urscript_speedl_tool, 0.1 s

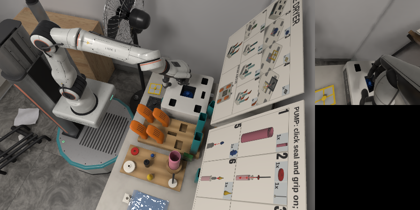R 58 885 636, 2 100 -2, 88 0 47, 27, tips 22 30 160, 24 94 157, 8 62 105, -14 57 94, -31 55 85. Base. Camera 979, -4 87 50, 100 4 0

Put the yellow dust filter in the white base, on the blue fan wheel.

speedl(in_tool([0.061, -0.061, -0.003, -0.03, -0.10, -0.03]), a=5)
rq_move(222)
set_thumb([0.005, 0.050, -0.006])
set_index([0.000, 0.000, 0.000])
set_middle([0.000, 0.000, 0.000])
set_ring([0.000, 0.000, 0.000])
set_little([0.000, 0.000, 0.000])
set_base([0.000, 0.000, 0.00])
